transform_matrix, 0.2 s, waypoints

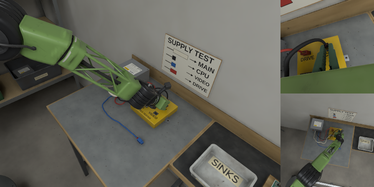R 1172 -18 64, 67 31 -68, 42 -91 0, 10. Base. Camera 851 -579 727, 22 68 -69, 96 -29 2
matrix: 0.618 0.419 0.665 1.172 0.282 -0.908 0.311 -0.018 0.734 -0.005 -0.679 0.064; gripper: 0.010
base: 0.000 0.000 0.000

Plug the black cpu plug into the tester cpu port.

matrix: 0.618 0.418 0.666 1.172 0.279 -0.908 0.311 -0.018 0.735 -0.006 -0.678 0.060; gripper: 0.000
